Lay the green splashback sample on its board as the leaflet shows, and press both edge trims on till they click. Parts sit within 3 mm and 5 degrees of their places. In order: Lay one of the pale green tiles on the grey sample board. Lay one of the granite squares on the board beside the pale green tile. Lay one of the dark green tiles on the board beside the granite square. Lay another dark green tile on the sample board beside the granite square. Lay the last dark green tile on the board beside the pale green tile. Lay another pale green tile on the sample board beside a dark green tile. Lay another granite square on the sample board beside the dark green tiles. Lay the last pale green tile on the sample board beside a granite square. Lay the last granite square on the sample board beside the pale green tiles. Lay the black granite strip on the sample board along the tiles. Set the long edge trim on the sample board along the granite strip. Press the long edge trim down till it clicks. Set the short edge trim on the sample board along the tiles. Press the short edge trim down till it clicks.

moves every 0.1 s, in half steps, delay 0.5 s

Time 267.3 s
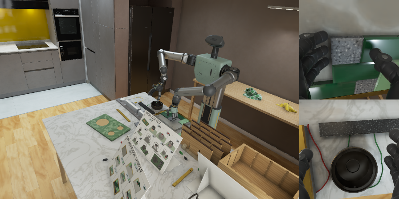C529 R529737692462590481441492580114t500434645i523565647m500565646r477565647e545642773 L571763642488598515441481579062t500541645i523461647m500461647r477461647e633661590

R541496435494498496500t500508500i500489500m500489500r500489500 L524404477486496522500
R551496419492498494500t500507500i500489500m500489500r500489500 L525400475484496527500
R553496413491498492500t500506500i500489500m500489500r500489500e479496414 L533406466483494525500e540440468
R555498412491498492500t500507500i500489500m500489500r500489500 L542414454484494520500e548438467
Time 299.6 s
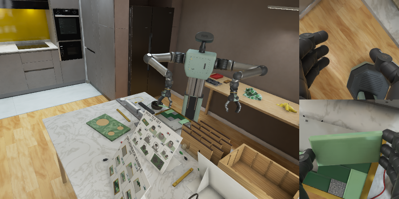C529 R554735648486589457415511552098t500439645i523555647m500554647r477554647e509642719 L700714607500590456401506511062t500541645i523461647m500461647r477461647e768635662

R540504476500466513500
R542504475500466513500
R542506473500466513500
R542508473500466513500e533494459
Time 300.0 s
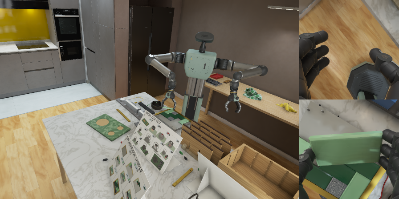C529 R563735642489589456404502528098t500439645i523555647m500554647r477554647e514641710 L700714607500590456401506511062t500541645i523461647m500461647r477461647e768635662

R540508474500468513500e533496461
R542508473500466513500
R542508475500466513500
R540510476500466513500
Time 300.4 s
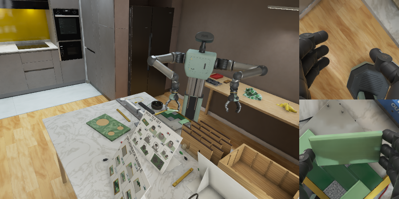C529 R572736636492589454400494506098t500439645i523554647m500554647r477554647e519642702 L700714607500590456401506511062t500541645i523461647m500461647r477461647e768635662

R536512475502468512500
R532514476508470510500
R518520483515476508500
R505524490521482506500
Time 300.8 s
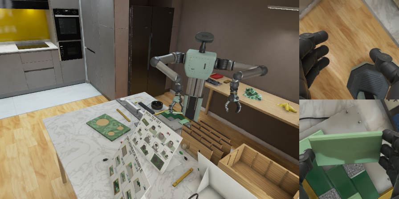C529 R581738629495588454403484480098t500439644i523554647m500554647r477554647e526641693 L700714607500590456401506511062t500541645i523461647m500461647r477461647e768636662

R494524496524490502500
R487522498528496501500
R484522501528500501500
R484522503525500500500
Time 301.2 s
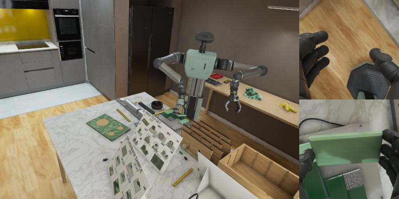C529 R591742622499590455415476454098t500439644i523554647m500554647r477554647e534642686 L700714607500590456401506511062t500541645i523461647m500461647r477461647e768636662

R482522504525500500500
R484520503525500500500
R488516502521500499500
R490510501513500502500
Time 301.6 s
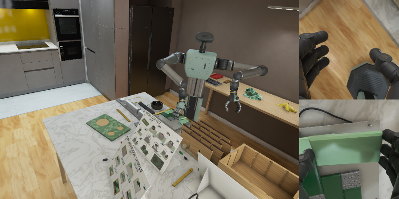C529 R590748621500596473420483442098t500439644i523554647m500554647r477554647e540643682 L700714607500590456401506511062t500541645i523461647m500461647r477461647e768636662

R495504504507500502500
hold
hold
hold
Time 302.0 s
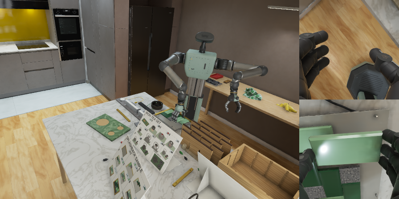C529 R587753621500600493420496440098t500439644i523554647m500554647r477554647e547646678 L700714607500590456401506511062t500541645i523461647m500461647r477461647e768636662

hold
R486504520
R473514539
R469522544497500499500
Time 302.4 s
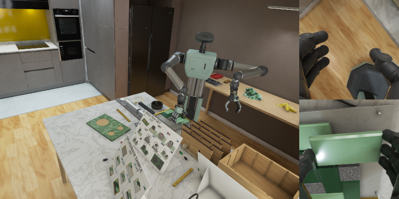C529 R586755621500600500420499440098t500439644i523554647m500554647r477554647e551647676 L700714607500590456401506511062t500541645i523461647m500461647r477461647e768636662

R471524539
R481526525
R493528511
R499524504
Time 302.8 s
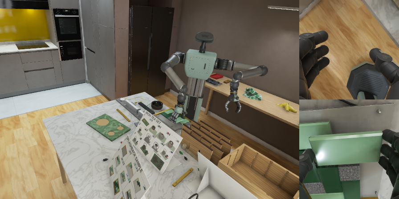C529 R585755623499600499420499440098t500439644i523554647m500554647r477554647e549647677 L700714607500590456401505511062t500541645i523461647m500461647r477461647e768636662

R501514502
R499506503
hold
hold
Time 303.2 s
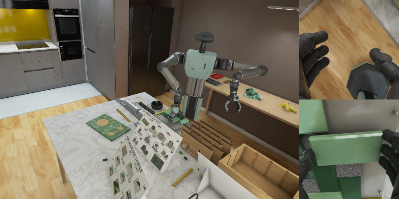C529 R580761630500600498420499440098t500439644i523554647m500554647r477554647e542649681 L700714608500590456401506512062t500541645i523461647m500461647r477461647e768636662

R499498503
Rt500518501i500491500m500492500r500491500
Rt500506501i500497500m500497500r500497500
Rt500499500i500501500m500501500r500501500
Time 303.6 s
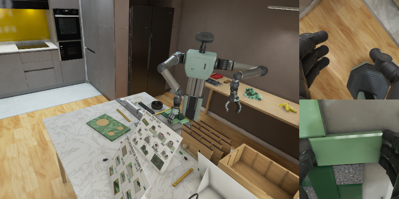C529 R580765630500600498420499440098t500439644i523554647m500554647r477554647e543652681 L700714607500590456401505511062t500541645i523461647m500461647r477461647e768636662

hold
Ri500501500m500501500r500501500
Rt500499500i500501500m500501500r500501500
Rt500497500i500503500m500503500r500503500
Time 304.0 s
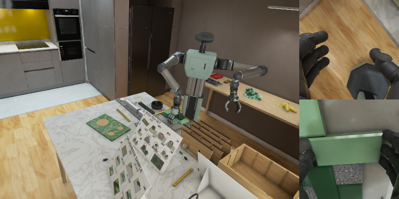C529 R580765630500600498420499440098t500439644i523554647m500554647r477554647e543652681 L700714607500590456401506511062t500541645i523461647m500461647r477461647e768636662

Rt500495500i500507500m500507500r500507500
Ri500507500m500508500r500508500
Rt500499501i500505500
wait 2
Rt500501500i500501500
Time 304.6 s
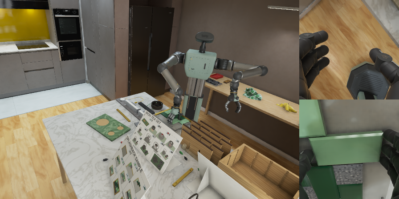C529 R580765630500600498420499440106t500435644i523558647m500558647r477558647e543652681 L700714607500590456401506511062t500541645i523461647m500461647r477461647e768636662

hold
R499496503501500497500
R501492496508500491500e508494497
R505488490512500485500e521484487
R512488498510500486500e516484490
R518490511505500490500
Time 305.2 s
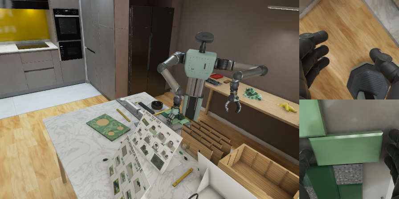C529 R580765630500600498420499440114t500433645i523565647m500565647r477564647e543652681 L700714607500590456401506511062t500541645i523461647m500461647r477461647e768636662

R522496522
R523496524
R522498526502500499500
R520498521
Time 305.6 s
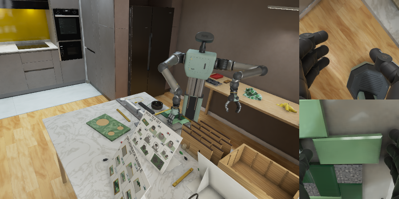C529 R581764629507600504420508440114t500433645i523565647m500565647r477565647e544650680 L700714607500590456401506511062t500541645i523461647m500461647r477461647e768635662

R513498513
R502500506
R496500499
R491498497i500499500
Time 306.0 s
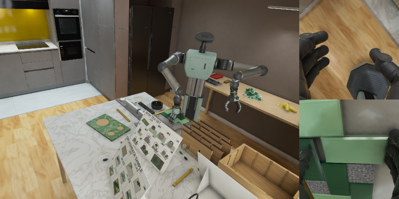C529 R586763633510599506421512440114t500433645i523565647m500565647r477565646e544649680 L700714607500590456401506511062t500541645i523461647m500461647r477461647e768636662

R492498496m500499500
hold
hold
hold
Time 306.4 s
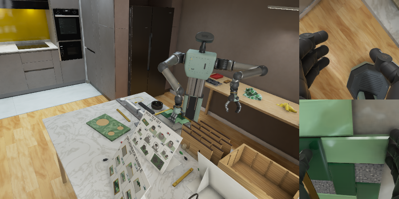C529 R588763634510599506421512440115t500433645i523566647m500566646r477566646e544649680 L700714607500590456401506511062t500541645i523461647m500461647r477461647e768636662

R492476507498500501500
R483452512496502501500
R465442520489502504500
R450446532480502509500
R439454539473504513500
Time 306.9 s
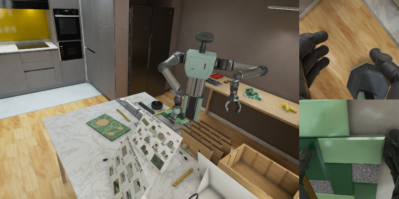C529 R587763633510599507421512440113t500434645i523565647m500565647r477565646e544649680 L700714607500590456401506511062t500541645i523461647m500461647r477461647e768636662

R436462541471506514500
R434464541468506513500
R432466542469504515500
R425468546473506515500
